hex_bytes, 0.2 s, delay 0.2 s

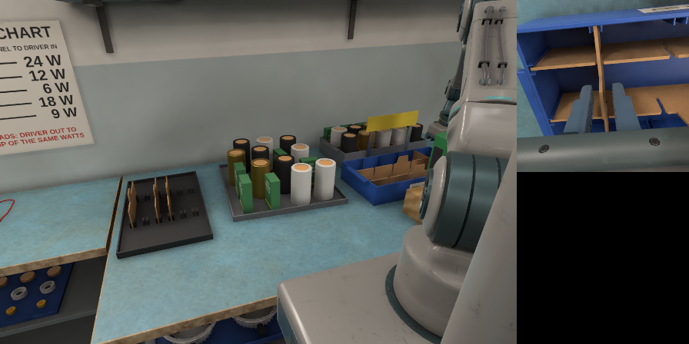R 548 419 875, -3 99 10, -95 0 -30, 20. Base. Camera 486, -1 45 89, 100 3 0

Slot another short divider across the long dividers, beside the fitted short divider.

7D08586937F980A800D12800800800
